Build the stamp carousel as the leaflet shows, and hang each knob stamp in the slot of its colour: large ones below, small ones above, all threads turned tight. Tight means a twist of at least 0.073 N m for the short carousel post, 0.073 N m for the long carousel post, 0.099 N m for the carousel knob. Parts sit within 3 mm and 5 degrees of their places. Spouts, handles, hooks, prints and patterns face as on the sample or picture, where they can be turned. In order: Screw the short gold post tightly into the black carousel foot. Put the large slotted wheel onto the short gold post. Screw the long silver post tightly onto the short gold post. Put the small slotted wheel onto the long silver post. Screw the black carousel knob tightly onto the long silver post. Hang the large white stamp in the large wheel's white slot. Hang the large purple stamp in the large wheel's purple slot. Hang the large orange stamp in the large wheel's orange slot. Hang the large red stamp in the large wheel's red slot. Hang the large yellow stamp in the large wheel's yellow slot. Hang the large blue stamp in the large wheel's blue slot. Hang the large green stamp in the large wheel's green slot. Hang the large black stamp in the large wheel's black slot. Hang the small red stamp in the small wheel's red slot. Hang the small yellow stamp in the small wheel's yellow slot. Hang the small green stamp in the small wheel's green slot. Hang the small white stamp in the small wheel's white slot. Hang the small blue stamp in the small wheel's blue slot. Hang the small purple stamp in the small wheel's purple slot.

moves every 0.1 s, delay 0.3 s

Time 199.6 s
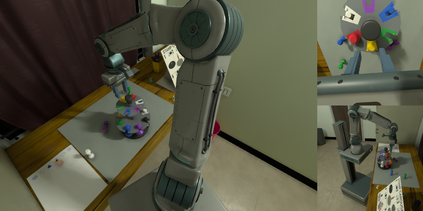C548 R457617377500600500440500420038e522529325

R495536554500497500500e493538550
R494538554501496500500e489539546
R494539553501496500500e488541542
R495538553501497500500e486543538
R495537551501497500500
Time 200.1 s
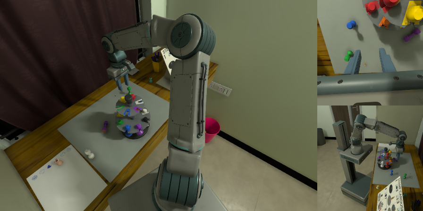C548 R453633405500600499445499416038e519547349

R495533547501497500500
R496525535501497501500
R498516523
R499506511
R500501504
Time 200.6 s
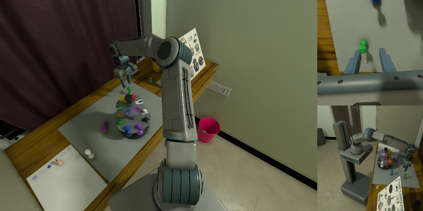C548 R452649426500600499449499414038e511568365

hold
hold
hold
R501507500
R502514500
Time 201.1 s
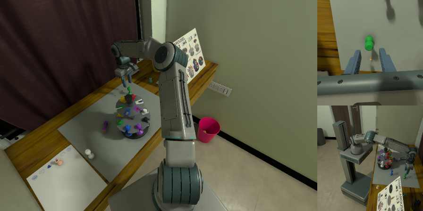C548 R451650429500600500450500413038e510570367

R502519500
R501519500
R500515500
R500510500
R500505500
